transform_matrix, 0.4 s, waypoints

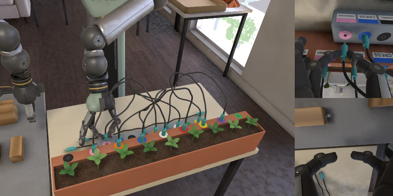R 450 -405 86, 0 -2 -100, -100 1 0, 24, tips 0 -21 129, 23 103 129, 0 20 131, -23 103 129. L 643 -182 109, 50 -2 -87, 5 100 1, 7, tips 0 13 144, 23 -79 145, 0 -11 145, -23 -79 145. Base. Camera 1162 -278 711, -70 32 -64, 36 93 7
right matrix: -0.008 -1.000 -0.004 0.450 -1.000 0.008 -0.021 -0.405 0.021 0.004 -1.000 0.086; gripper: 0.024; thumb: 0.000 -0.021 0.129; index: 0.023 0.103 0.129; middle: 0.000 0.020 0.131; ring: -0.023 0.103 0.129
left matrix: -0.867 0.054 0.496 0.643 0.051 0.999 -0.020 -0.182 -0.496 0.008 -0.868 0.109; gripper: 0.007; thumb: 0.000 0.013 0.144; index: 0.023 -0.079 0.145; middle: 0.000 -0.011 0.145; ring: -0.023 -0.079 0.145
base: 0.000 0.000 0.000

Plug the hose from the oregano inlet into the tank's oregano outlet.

left matrix: -0.866 0.056 0.497 0.646 0.051 0.998 -0.024 -0.181 -0.498 0.004 -0.867 0.107; gripper: 0.000; thumb: 0.000 -0.013 0.129; middle: 0.000 0.029 0.118
